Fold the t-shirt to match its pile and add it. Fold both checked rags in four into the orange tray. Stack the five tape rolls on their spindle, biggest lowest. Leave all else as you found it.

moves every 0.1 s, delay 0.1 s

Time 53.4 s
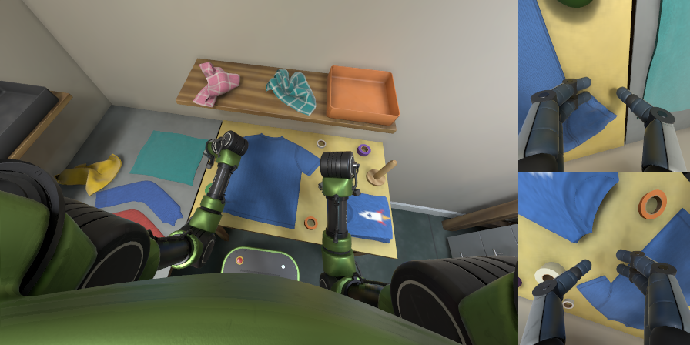C563 R567668324500600500411500454035t500474645i512526646m488526646e554653240 L453688366483598512408480534036t500527646i512474646m488474647e451651273

L513506535498491498500
L513505534497491497500
L512505533497491496500
L510505529496492494500
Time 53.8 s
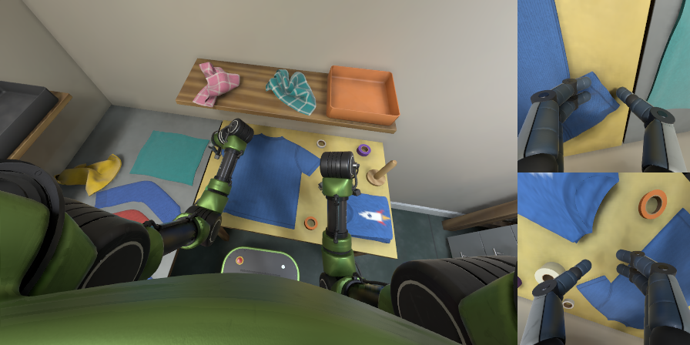C563 R567668324500600500411500454035t500474645i512526646m488526646e554653240 L458690377485599507405484525036t500527646i512474646m488474647e456646287

L507505524496494491500
L504504517496496490500
L502503512496497490500
L501502507497498492500
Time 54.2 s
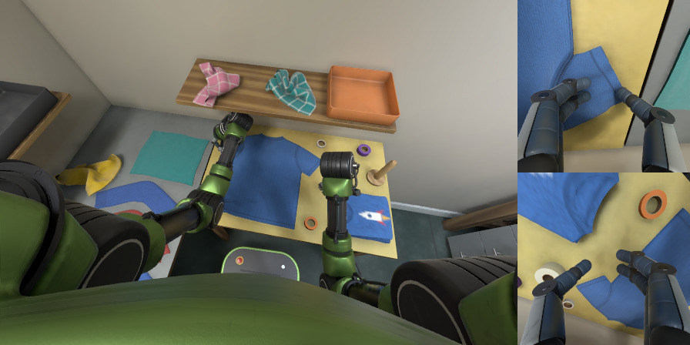C563 R566668324500600500411500454035t500474645i512526646m488526646e554653239 L460692384494600502402494520036t500527646i512474646m488474647e457642296

L500501503498498494500
L500501501
hold
hold
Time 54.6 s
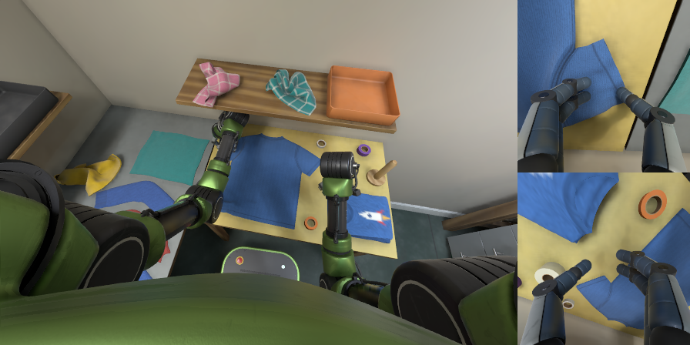C563 R567668324500600500411500454035t500474645i512526646m488526646e554653239 L460693385499600500402499518036t500527646i512474646m488474647e456641298

L500499499
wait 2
L500500499
L500501499
L500502499
L500502499
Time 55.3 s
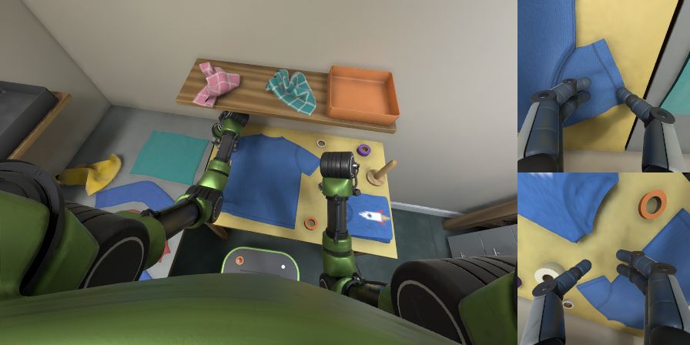C563 R567668324500600500411500454035t500474645i512526646m488526646e554653239 L460693385499600500402499518036t500527646i512474646m488474647e456641298

L500502499
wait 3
Lt500497499i500501500m500502500
L501502499t500491498i500506499m500506499
L502502499t500484495i500511497m500511497
